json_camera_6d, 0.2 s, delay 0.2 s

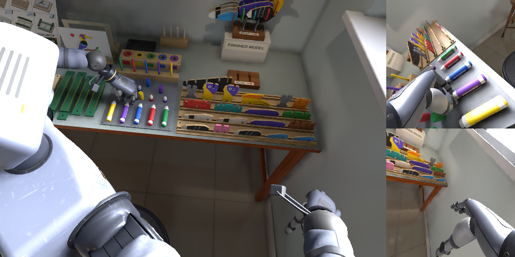R 281 222 663, -7 55 83, 69 -58 44, 96, tips 15 -12 123, 21 106 124, 4 106 125, -13 107 122, -28 104 102. L -277 -108 1070, -15 55 82, -99 -15 -8, 4, tips 15 -32 125, 16 -58 126, 6 -44 74, -10 -40 66, -21 -39 60. Base. Camera 1649, 6 -55 -83
{"right": {"position": [0.281, 0.222, 0.663], "rotation": [-0.721, -0.602, 0.343, 0.690, -0.576, 0.438], "gripper": 0.096, "thumb": [0.015, -0.012, 0.123], "index": [0.021, 0.106, 0.124], "middle": [0.004, 0.106, 0.125], "ring": [-0.013, 0.107, 0.122], "little": [-0.028, 0.104, 0.102]}, "left": {"position": [-0.277, -0.108, 1.070], "rotation": [-0.080, 0.824, -0.560, -0.986, -0.148, -0.077], "gripper": 0.004, "thumb": [0.015, -0.032, 0.125], "index": [0.016, -0.058, 0.126], "middle": [0.006, -0.044, 0.074], "ring": [-0.010, -0.040, 0.066], "little": [-0.021, -0.039, 0.060]}, "base": [0.000, 0.000, 0.000]}

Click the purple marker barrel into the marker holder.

{"right": {"position": [0.281, 0.221, 0.663], "rotation": [-0.721, -0.602, 0.344, 0.690, -0.576, 0.438], "gripper": 0.096, "thumb": [0.015, -0.012, 0.123], "index": [0.021, 0.106, 0.124], "middle": [0.004, 0.106, 0.125], "ring": [-0.013, 0.107, 0.122], "little": [-0.028, 0.104, 0.102]}, "left": {"position": [-0.280, -0.107, 1.073], "rotation": [-0.080, 0.824, -0.561, -0.985, -0.152, -0.084], "gripper": 0.000, "thumb": [0.015, -0.037, 0.124], "index": [0.016, -0.057, 0.126], "middle": [0.006, -0.044, 0.073], "ring": [-0.010, -0.040, 0.065], "little": [-0.021, -0.039, 0.059]}, "base": [0.000, 0.000, 0.000]}
